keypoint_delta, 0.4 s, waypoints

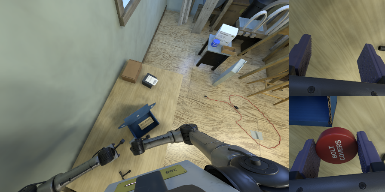R -71 832 -77, -18 98 1, 68 13 -72, 57. L -218 807 -120, 0 100 0, 55 0 -83, 72. Base. Camera 945, 0 93 36, 100 0 0

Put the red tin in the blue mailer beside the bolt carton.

R480496604554514504530495494 L500500501 B500500500
